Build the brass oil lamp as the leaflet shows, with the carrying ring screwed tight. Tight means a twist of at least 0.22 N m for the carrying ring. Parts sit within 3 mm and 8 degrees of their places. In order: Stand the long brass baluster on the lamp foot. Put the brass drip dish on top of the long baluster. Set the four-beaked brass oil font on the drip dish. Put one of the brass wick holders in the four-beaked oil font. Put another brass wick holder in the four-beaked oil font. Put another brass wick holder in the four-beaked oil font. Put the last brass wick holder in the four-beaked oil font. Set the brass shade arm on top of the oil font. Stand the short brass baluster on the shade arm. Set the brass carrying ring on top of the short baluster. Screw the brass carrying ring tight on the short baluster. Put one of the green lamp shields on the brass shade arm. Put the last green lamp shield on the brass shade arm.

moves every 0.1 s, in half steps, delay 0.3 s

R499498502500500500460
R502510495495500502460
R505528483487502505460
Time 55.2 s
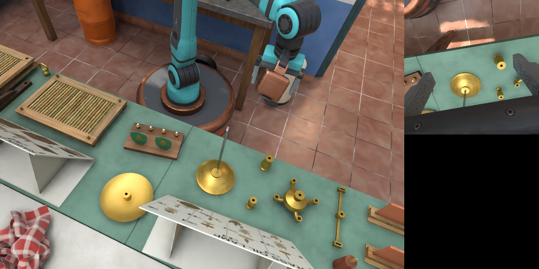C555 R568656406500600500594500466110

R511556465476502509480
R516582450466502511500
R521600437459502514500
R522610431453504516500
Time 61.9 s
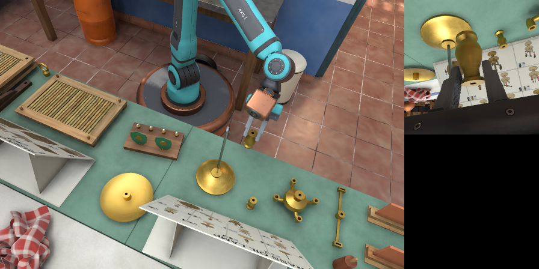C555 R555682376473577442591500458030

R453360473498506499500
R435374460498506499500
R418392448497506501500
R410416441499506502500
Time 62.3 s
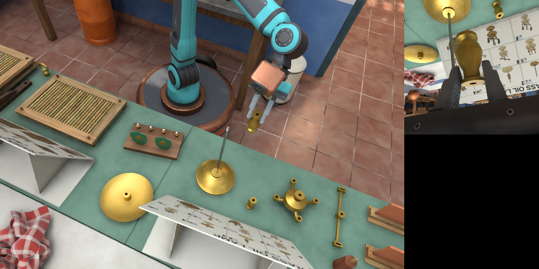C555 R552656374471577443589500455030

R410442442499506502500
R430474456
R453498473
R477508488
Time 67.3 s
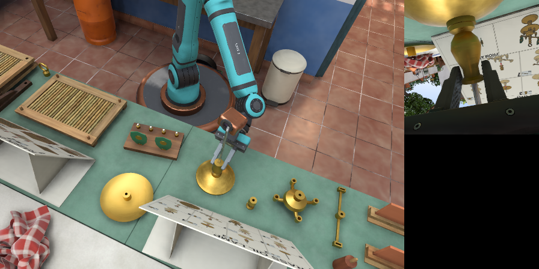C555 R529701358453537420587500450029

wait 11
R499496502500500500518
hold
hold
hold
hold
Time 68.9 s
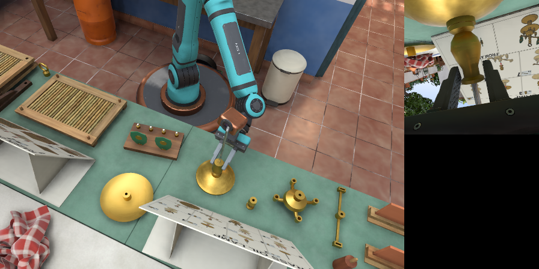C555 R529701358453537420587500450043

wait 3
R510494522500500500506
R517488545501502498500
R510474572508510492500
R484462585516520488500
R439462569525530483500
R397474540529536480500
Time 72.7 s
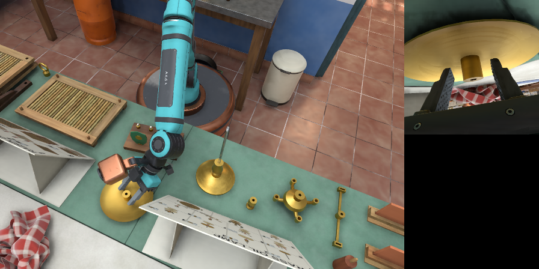C555 R455721338443571458560500420053

R499498502500500500460
R499498502500500500460
R499496502500500500475
hold
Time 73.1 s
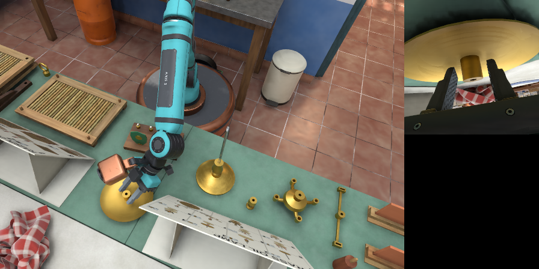C555 R455721338443571458560500420032

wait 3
R502474505
R506448511
R516414523
R528390536
R537374549
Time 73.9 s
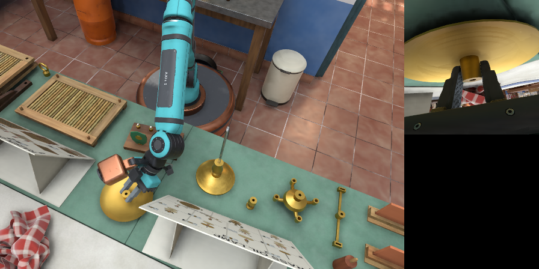C555 R455720338443571458560500420026

R543368556498498499500
R546368560
R547368562
R550370564500498500500
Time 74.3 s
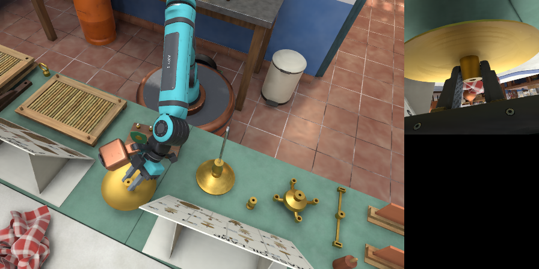C555 R459704343443571458560500420026

R550370564
R553370563500498500500
R558372561
R566374558500498500500
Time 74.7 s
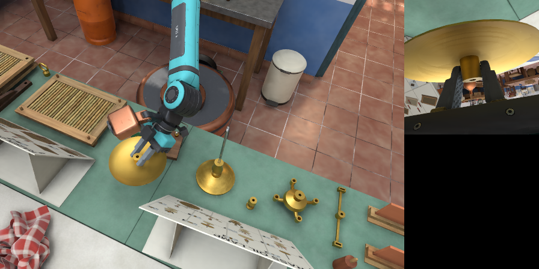C555 R467682353444571457561500420026

R576378551
R589386542500498500500
R603396530
R618418511500496500500
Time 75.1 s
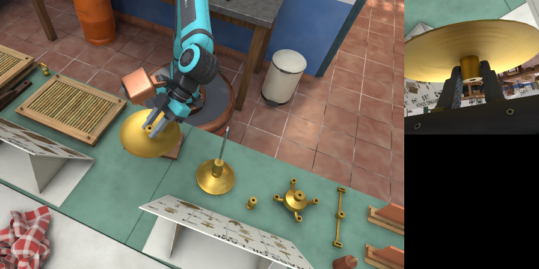C555 R477661363444571457561500421026

R630440492
R637466471
R641486460
R631502456498498499500
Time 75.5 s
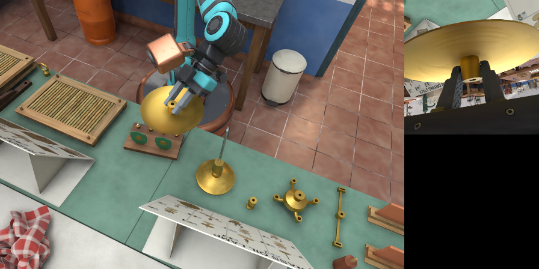C555 R494643369445571456562500422026

R616514460
R585524472
R551526483
R523520493
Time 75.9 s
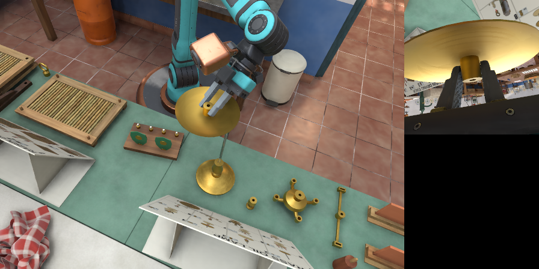C555 R517640363445571456563500422026

hold
hold
hold
R501496503
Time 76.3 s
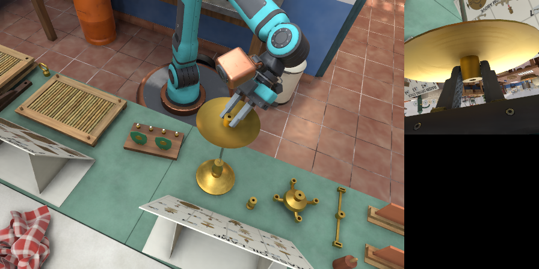C555 R528644359446571455564500423026

hold
hold
hold
R499500502499500502500
R499504502
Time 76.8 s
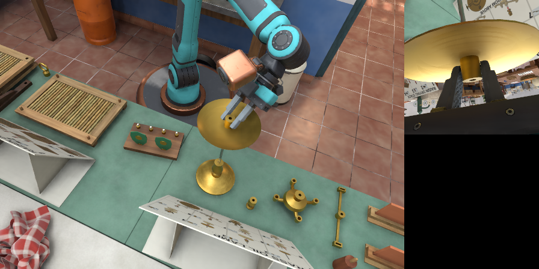C555 R529645359446571455564500423026

R499508502
R499506502
R499506502
R499504502
R500506504
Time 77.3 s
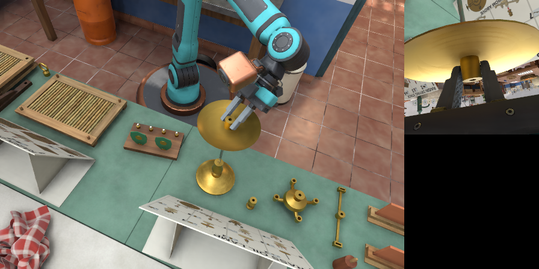C555 R529646359445570455564500423026

R500504504
hold
hold
hold
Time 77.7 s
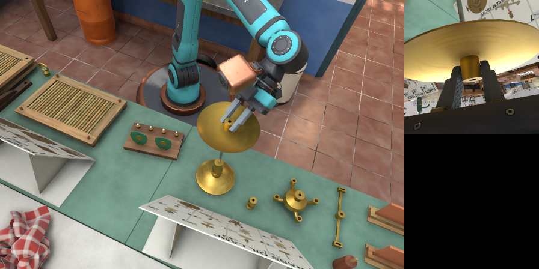C555 R529648359445570455564500423026

R498516504500500500507
R498536504499500502500
R497546501494500508500
R497540501487500514500
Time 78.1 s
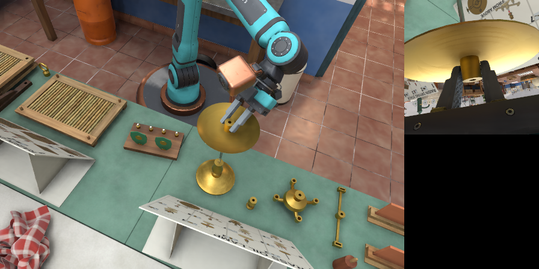C555 R529648359445570455564500423026

R497532501483498519500
R497530501481498522500
R497530501481500522500
R497530501481500522500
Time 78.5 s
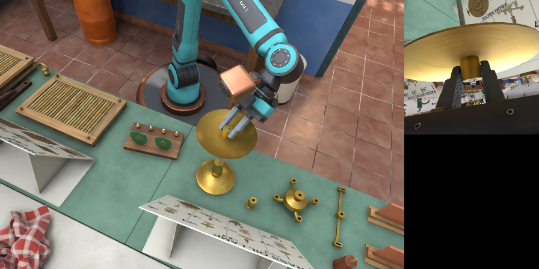C555 R529656359442566452564500423026

R497528501481500522500
R497528501481500522500
R497528501482500521500
R497530501482500521500
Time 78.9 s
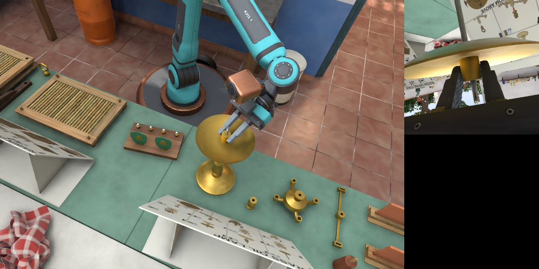C555 R529662359434552445564500423025

R497540501486500518500
R497552501489500515507
R497564501
R497574501
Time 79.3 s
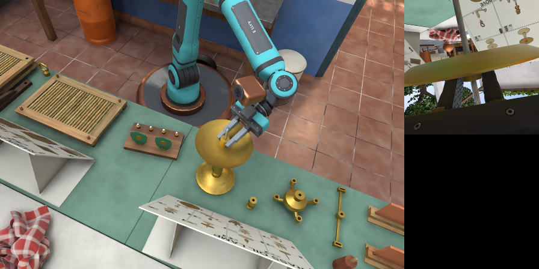C555 R529667358429537440564500423025

R497576501
R497578501501500498500
R497568501
R497556501
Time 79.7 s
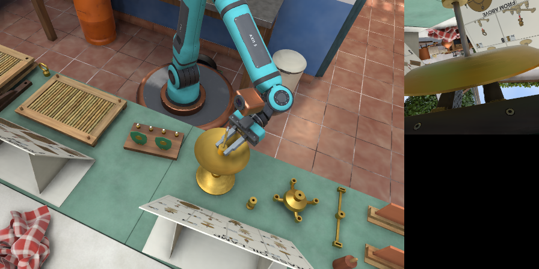C555 R529677358427531439564500423025

R497538501
R497524501
R497510501
hold
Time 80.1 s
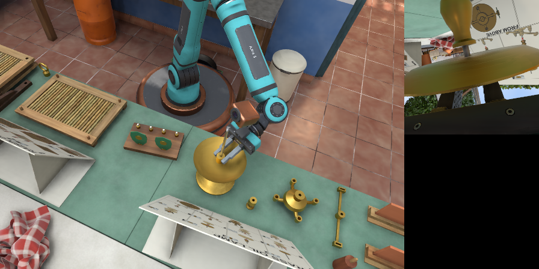C555 R528691358427532439564500423025

hold
R499496502500500500500
hold
hold
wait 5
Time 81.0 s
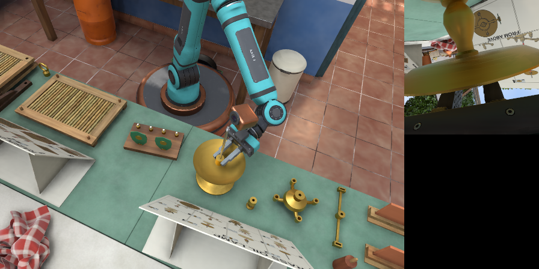C555 R528693358427532439564500423025

hold
hold
hold
hold
R499496502500500500518
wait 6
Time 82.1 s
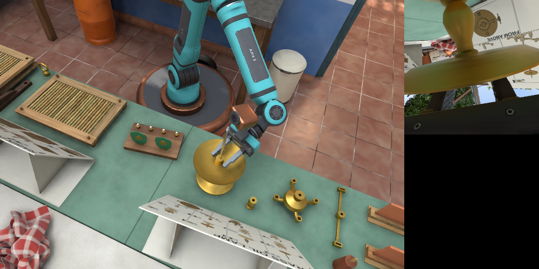C555 R529693358427532439564500423043

hold
R516492518501500498517
R537486530
R571474532502492496500
R599468518505484494500
R626464492509472489500
R641468469515464487500
R648484452517456486500
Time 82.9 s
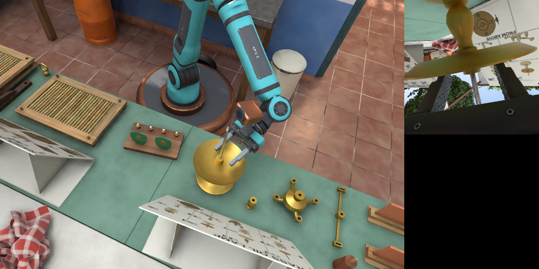C555 R534691362428533439565500424060

R653502446520452485500
R651522445520452485500
R651536447519452487500
R638548450518454488500
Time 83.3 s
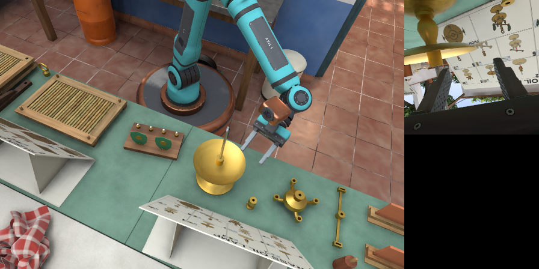C555 R557687358443542430578501437060

R624550457517458490500
R595542468515466491500
R569530478511476494500
R538514488
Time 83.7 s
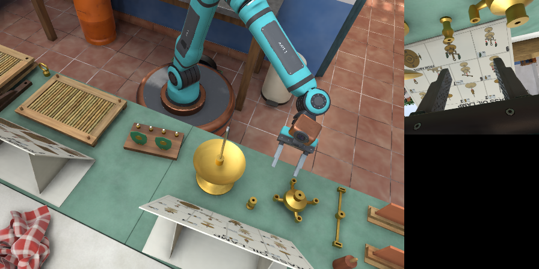C555 R583692349466555423592501461060

hold
R504500500
hold
hold
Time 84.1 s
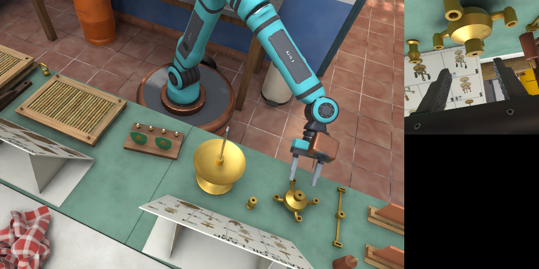C555 R596698344480561424597501475060

hold
R495514491
R493532477
R489546465
R489546460
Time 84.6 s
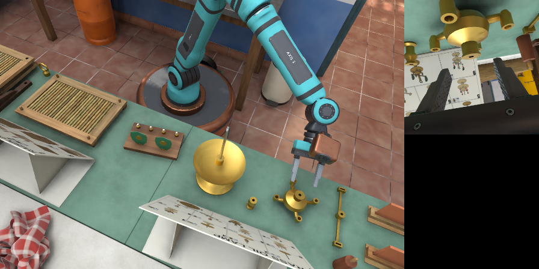C555 R597699344481562424597500476060

R489534466
R492522474
hold
R497500497
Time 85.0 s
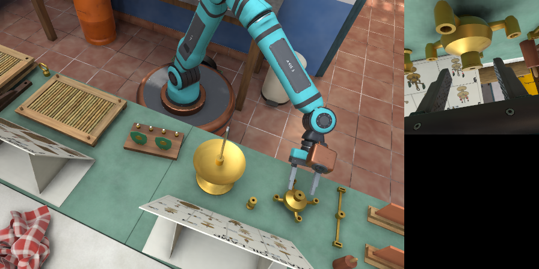C555 R596706338481562424597500476060

hold
hold
R499498502500500500460
R499498502500500500460
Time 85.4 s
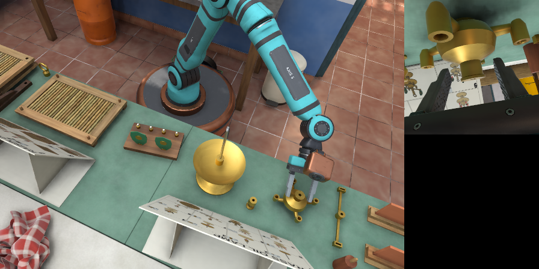C555 R595709335481562424597500476060

R499496502500500500460
R499496502500500500469
hold
hold
hold
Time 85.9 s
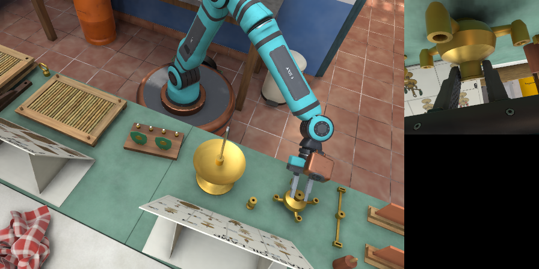C555 R595709335481562424597500476031

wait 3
R497474503
R491448505498500499500
R481412509498502499500
R467388516498506499500
R456370520498510499500
R447362520498512499500
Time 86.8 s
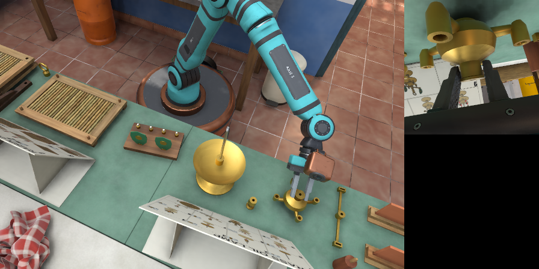C555 R595706335481562424597500476031

R445360521500512500500
R440360522500512500500
R439362523499512502500
R438360525497512501500
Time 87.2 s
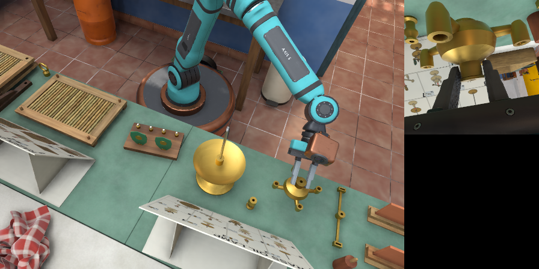C555 R588687337478562424596500472031

R436362526497512501500
R431364528498514499500
R423370529498514499500
R416376531498514499500
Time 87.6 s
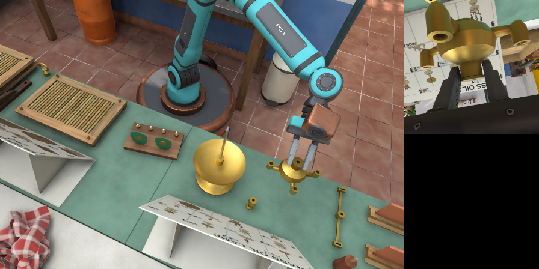C555 R579667340473562426594500466031

R406386535499514502500
R393398540499514502500
R379428545500514500500
R371456550498514499500
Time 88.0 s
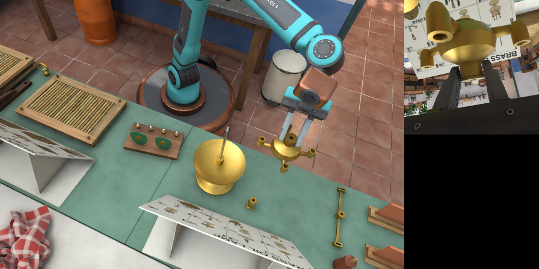C555 R565642345467562429591500458031

R373486549498512499500
R388506544499512502500
R418520531
R452528520
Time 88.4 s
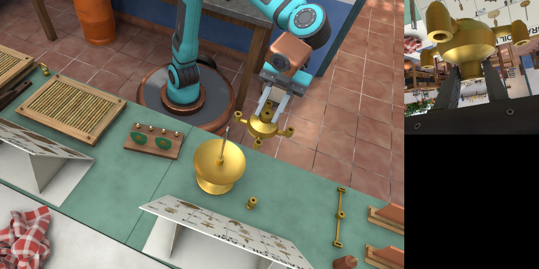C555 R545629352461562432587500451031

R478522510500502500500
hold
hold
R498496504
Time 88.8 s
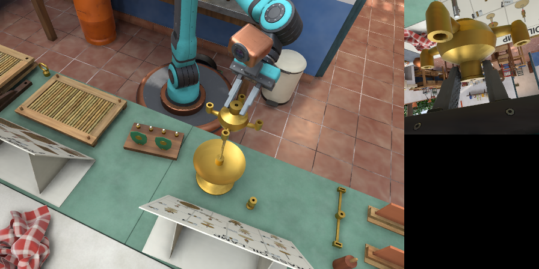C555 R531630358458561433584500446031

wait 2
R498498504500504500500
R498502505500508500500
R498506505499508502500
R498506505497506501500
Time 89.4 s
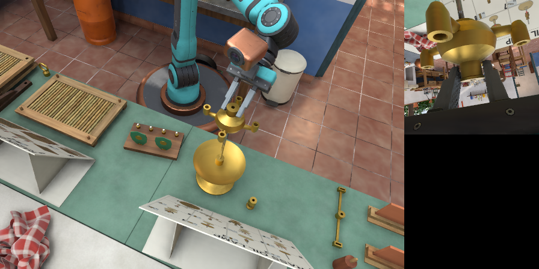C555 R529633358457562434584500446031

R500506504
R500506504
R500506504500500500500
R498506504
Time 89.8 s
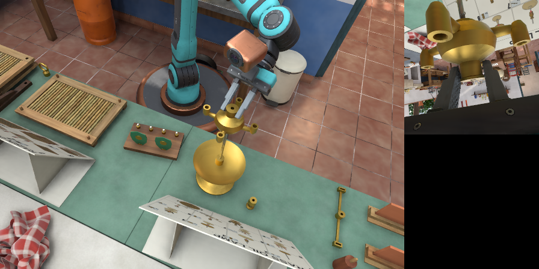C555 R529634358455562435582500443031

R498504504
hold
hold
hold
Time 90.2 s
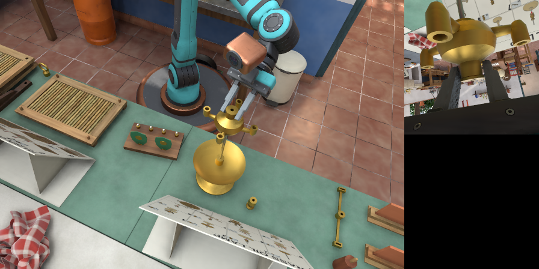C555 R529636358454561435582500442031

R499514502
R499534502
R500554500
R500560500
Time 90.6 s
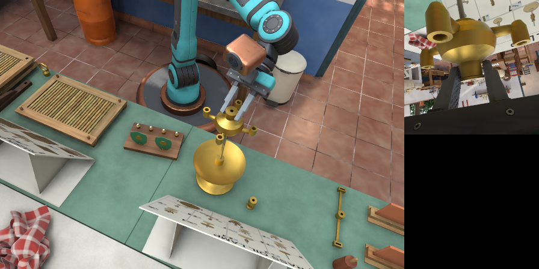C555 R529637358454561435582500442031

R499568502
R498574504
R498576504
R498578504
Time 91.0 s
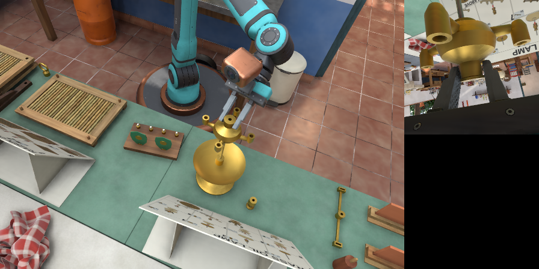C555 R529646358454561435582500442031

R499580502
R499578502
R499570502
R498558504
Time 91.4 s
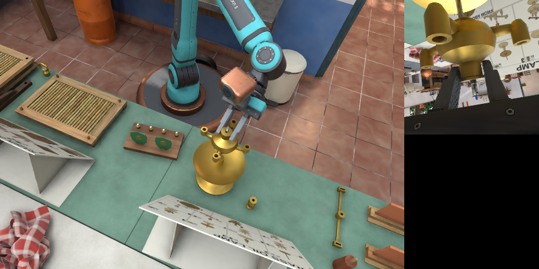C555 R529660358454561435582500442031

R498540504
R498524504
R498512504
hold
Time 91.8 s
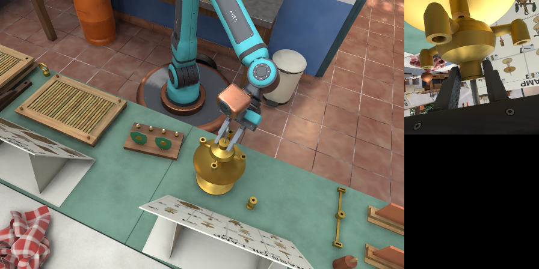C555 R529673358454561435582500442031

R499498502
hold
hold
R498496504
